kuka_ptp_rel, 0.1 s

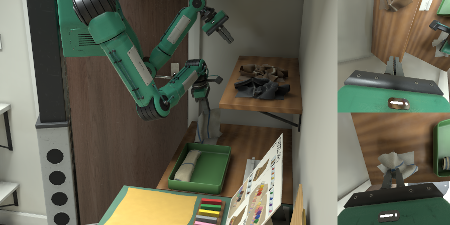R joints 26 0 -55 86 11 -88 78, 523 82 935, 27 8 -96, -36 -92 -18, 12. L joints 27 -4 -10 118 8 -103 -93, 626 122 1233, 63 -25 -74, -70 23 -68, 4. Torso joints 882. Base. Camera 113 -1744 1629, 12 93 -35, 99 -13 -1

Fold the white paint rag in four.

R: PTP_REL {A1 -0.15, A2 0.66, A3 0.58, A4 1.48, A5 0.69, A6 -0.26, A7 -0.37}
R: GRIP(7.7)
L: GRIP(7.0)
